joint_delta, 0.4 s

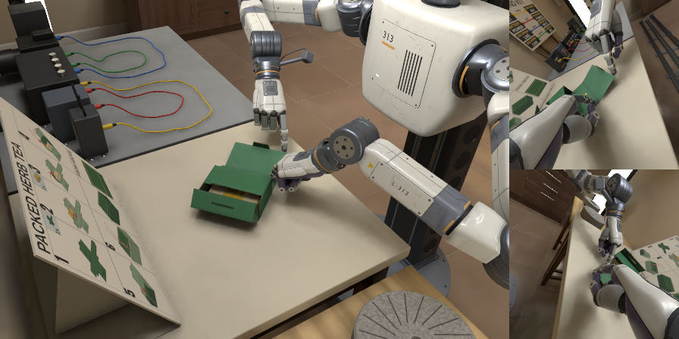R joints 65 68 -72 139 77 -50 4, 372 -124 826, 5 9 -99, 41 91 10, 0, tips 33 78 94, 29 107 123, 5 40 64, -10 37 59, -22 38 55. L joints 57 46 -64 126 64 -65 13, 434 58 806, 3 -4 -100, -49 87 -5, 0, tips 33 -79 95, 29 -111 121, 6 -40 64, -10 -38 59, -22 -37 54. Torso joints 549. Base. Camera 875 646 1462, -39 -67 -63, -87 50 1

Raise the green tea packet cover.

R515499520496529496500500t500499500i497511495m500500500r500500500l500500500 L516482491486512470499500i501507503m500500500r500500500l500500500 B500500500
